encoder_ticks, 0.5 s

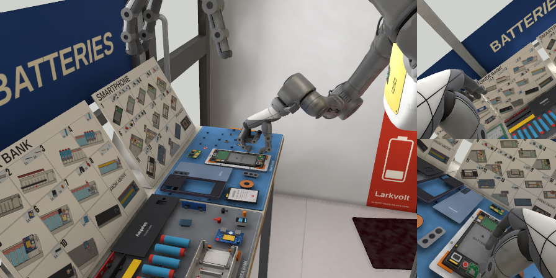R joints 17 32 -55 133 1 -87 68, 467 -77 894, 2 18 -98, 100 7 3, 12, tips 16 30 123, 18 70 124, 7 48 79, -11 43 71. L joints 16 94 27 117 94 -94 33, 482 506 1346, 0 0 -100, -100 0 0, 104, tips 9 10 133, 25 -112 135, 6 -113 135, -11 -113 131. Torso joints 794. Base. Camera 299 1016 1464, 25 -87 -43, -96 -27 -1
2238,2410,1417,3559,2055,1057,2826,12,16,30,123,18,70,124,7,48,79,-11,43,71,2232,3118,2351,3378,3113,979,2421,104,9,10,133,25,-112,135,6,-113,135,-11,-113,131,794,0,0,2048

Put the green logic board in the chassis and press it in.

2346,2374,1483,3394,2141,1091,2832,20,16,26,123,17,76,124,7,48,80,-11,44,71,2230,3116,2353,3380,3112,978,2421,104,9,10,133,25,-112,135,6,-113,135,-11,-113,131,794,0,0,2048
